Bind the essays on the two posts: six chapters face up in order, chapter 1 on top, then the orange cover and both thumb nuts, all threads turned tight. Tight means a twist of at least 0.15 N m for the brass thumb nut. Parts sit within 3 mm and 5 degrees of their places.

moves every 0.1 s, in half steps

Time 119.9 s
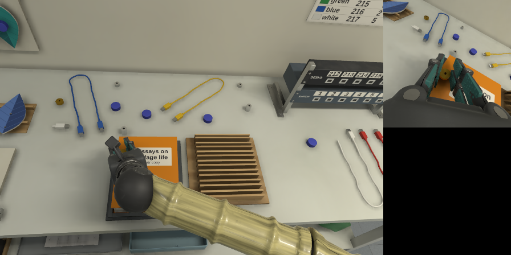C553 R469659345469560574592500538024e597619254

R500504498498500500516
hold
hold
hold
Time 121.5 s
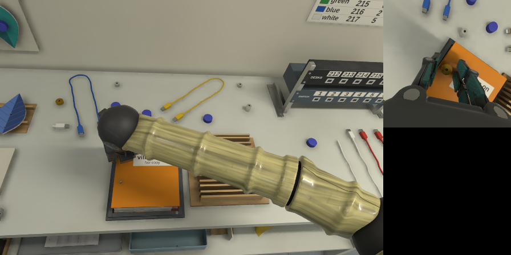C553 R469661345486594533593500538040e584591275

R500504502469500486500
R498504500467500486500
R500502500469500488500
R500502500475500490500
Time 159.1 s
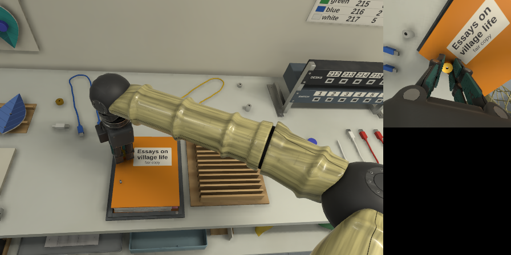C553 R469662345500600500546500411021e573585284

R502500500500520498500
hold
hold
R502500500500514500500
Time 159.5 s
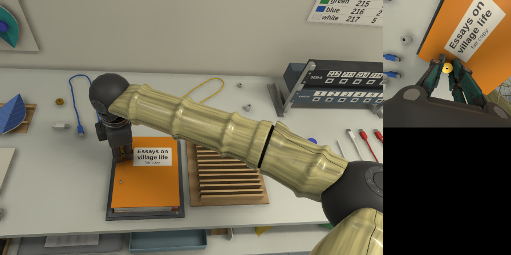C553 R469662345500600500535500406020e572585285

R502500500500526500500
R502500500500532500500
R502500500500532500500
R502500500500520500500
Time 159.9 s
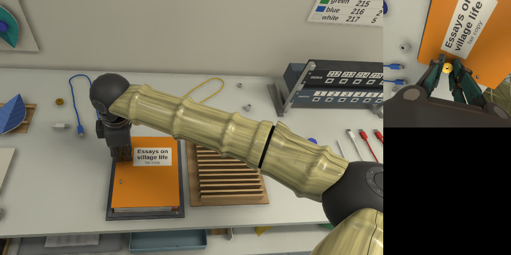C553 R469662345500600500515500401020e573585285

R502500500500508498500
hold
hold
R502500500500516500500
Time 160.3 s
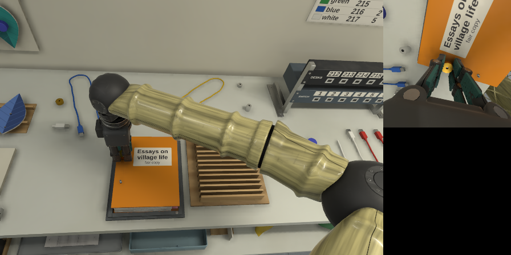C553 R469662345500600500512500401020e572584285

R502500500500528500500
R502500500500534500500
R502500500500534498500
R502500500500522498500
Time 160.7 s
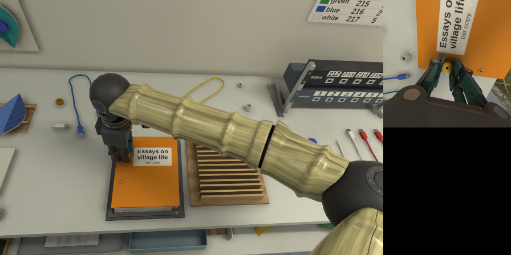C553 R469662345500600500490500400022e572584285

hold
R502500500500504500500
hold
R502500500500500500513
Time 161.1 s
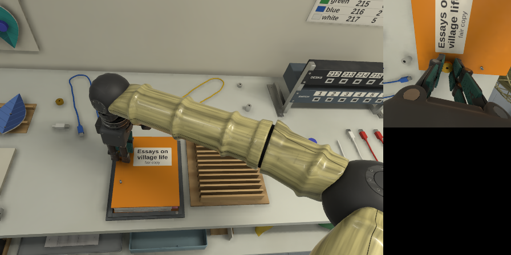C553 R469662345500600500486500401021e572584285

hold
hold
hold
R498498500500494500500
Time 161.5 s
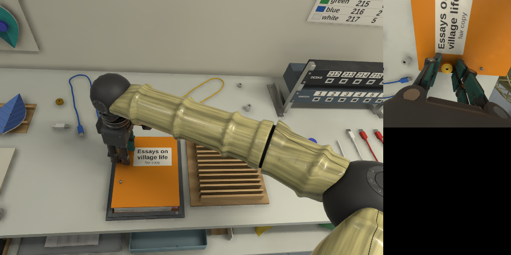C553 R470662345500600500486500401035e572584285

R498498500500474500500
R500500500500452500500
R500500500500428500500
R500500500500412500500
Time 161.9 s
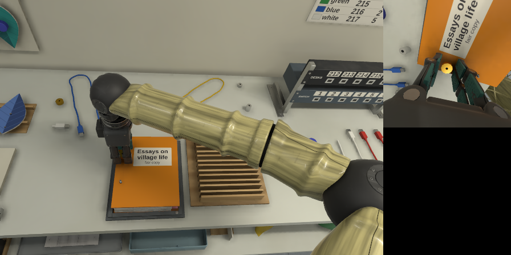C553 R470662345500600500519500402035e572583285

R500500500500404500500
R500500500500402500500
R498500500500402500500
R498500500500404500500
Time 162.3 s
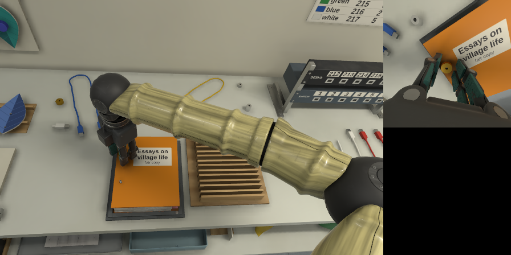C553 R470662345500600500579500439035e572582285

R500498500500404500500
R500498500500404500500e508534498
R500500498500402500500
R500502500500406500500
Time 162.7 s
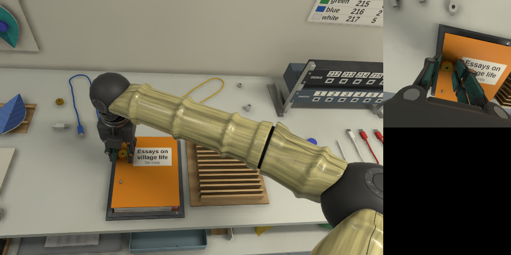C553 R470662345500600499600500507035e572585285

R500500500502418500500e500500502
R498500500500438500500
R500500500500466500500
R500500500500488500500
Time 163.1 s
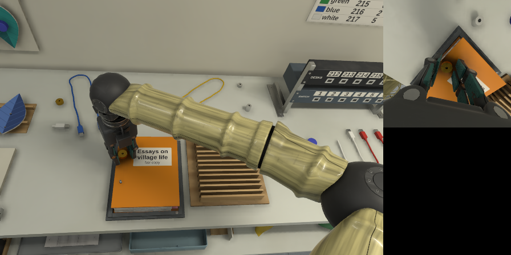C553 R469662345500600500586500551035e572585285

hold
R500500500500500500465
hold
hold
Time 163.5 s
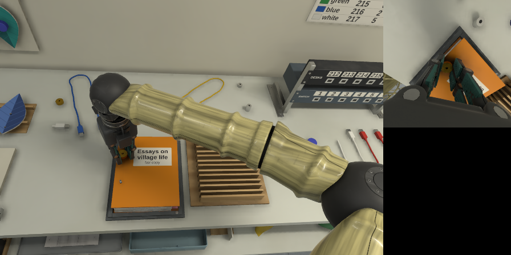C553 R469662345500600500586500552022e572585285

R502500500
R502500500500504500500
R502500500500522500500
R502500500500544498500
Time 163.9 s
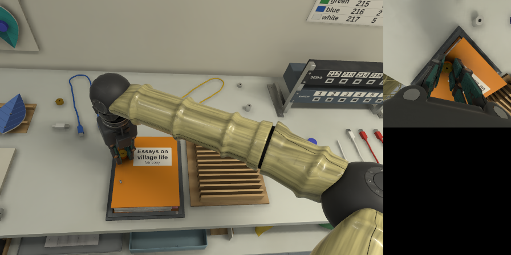C553 R469662345499600500589501546021e573585285

R502500500500564498500e500502502
R502500500500576500500
R502500500500572500500
R502500500500558500500
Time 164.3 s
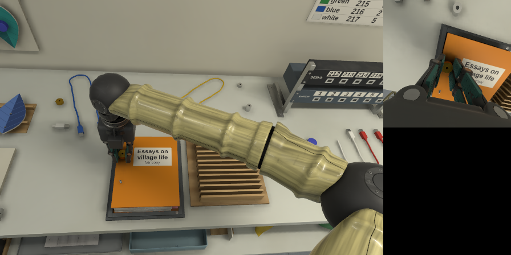C553 R469662345500600500600500499021e572585285

R502500500500534500500
R502500500500514500500e502506498
hold
hold
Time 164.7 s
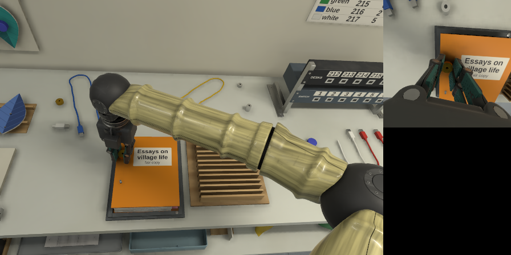C553 R469662345500600500599500485021e573586284

R502500500500522498500
R502500500500546498500
R502500500500568500500e500504500
R502500500500580500500
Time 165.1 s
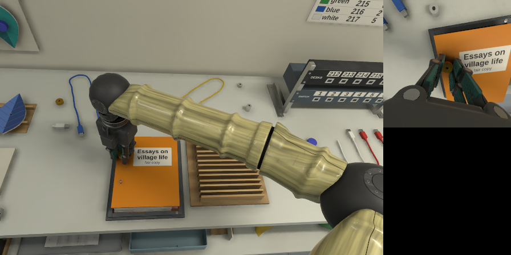C553 R469662345500600500591500458021e573586285

R502500500500574500500
R502500500500560500500e502504498
R502500500500538500500
hold
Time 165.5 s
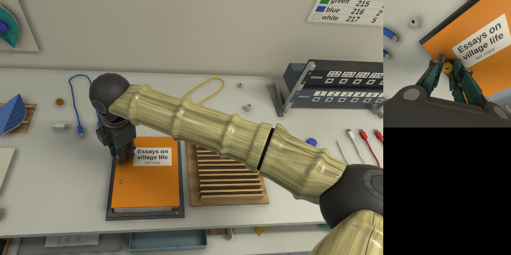C553 R469662345500600500568500427021e573587284

hold
hold
R502500500500504500519
hold
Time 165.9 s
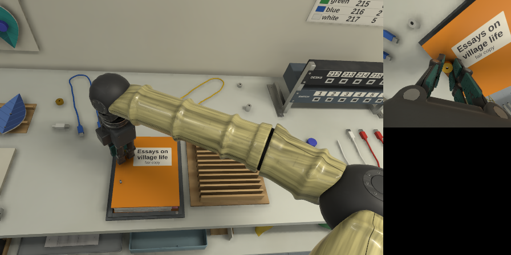C553 R469662345500600500566500425021e573587284

hold
hold
R498498500500498500500
R498498500500478500500
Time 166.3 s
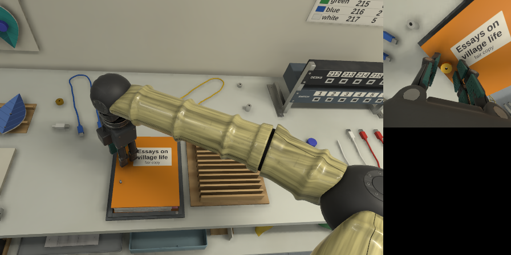C553 R470662345500600500565500424040e573587284

R500500500500456500500
R500500500500434500500e500502500
R500500500500420500500
R500500500500414500500
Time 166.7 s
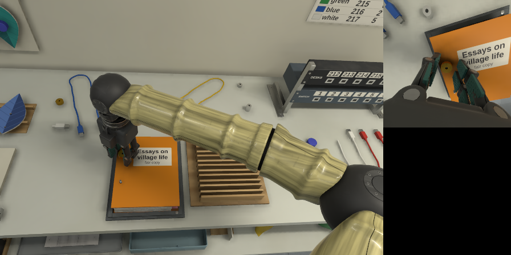C553 R470662345500600500592500461040e573587284

R498498500500414500500
R498500500500428500500e498498504
R500500500500444500500
R502500500500468500500
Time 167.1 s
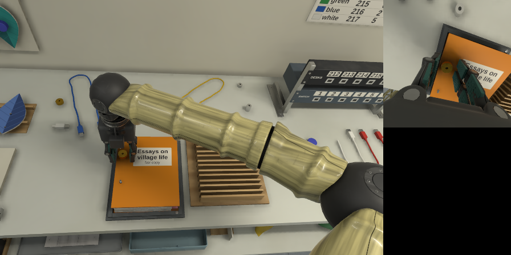C553 R469662345500600500599500514040e572585285

hold
hold
R498490500
R498474500
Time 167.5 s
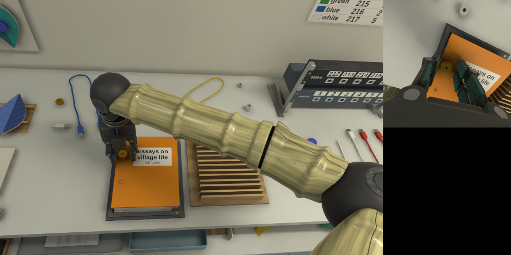C553 R470661345500600500598500519040e573585285

R494450504504498504500
R487430513509496511503e513480489
R474416526515492517500e513484489
R460414537519488523506e508492494
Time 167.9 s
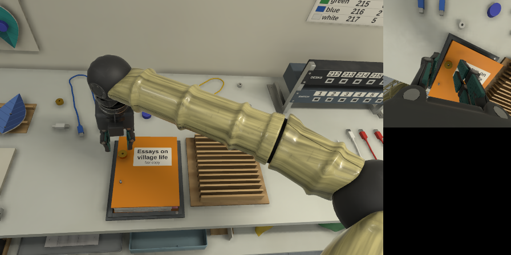C553 R467648348492600506597506522043e574581283

R447424549523486523500e498502502
R439446556525484522503
R432468564527482520500
R430488568529482520500
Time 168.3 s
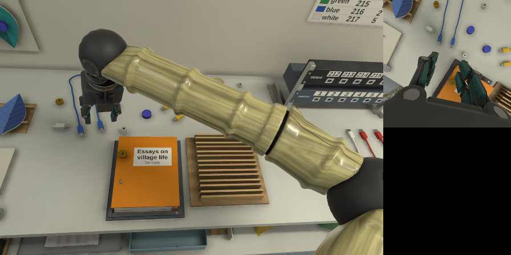C553 R456635358477595519593515534050e572582285

R426504569529480518500
R426518569529478516500
R426532567529478514500e459564523
R428542567531478512500
